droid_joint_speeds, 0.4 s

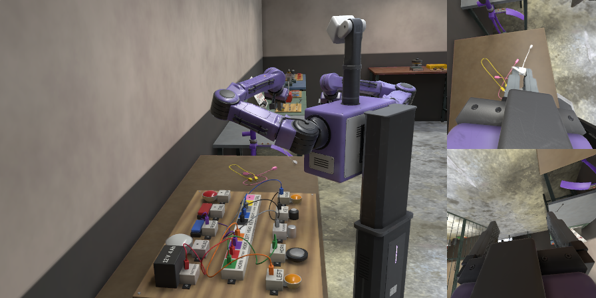R joints 120 82 77 131 -56 -141 -26, 427 -404 282, 29 -49 -82, 87 50 0, 94. L joints 114 35 93 115 -71 -67 38, 464 -57 366, 43 -57 -70, -88 -43 -19, 12. Torso joints 743. Base. Camera -845 1318 749, 75 -60 -29, -63 -77 -4

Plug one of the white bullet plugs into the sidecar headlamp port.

[-0.15, -0.72, -0.18, -0.15, 0.01, 0.13, 0.67, 0.00, 0.06, 0.62, -0.25, 0.53, 0.27, -0.46, 0.01, 1.00, -0.001, 0.000, 0.000, 0.000]
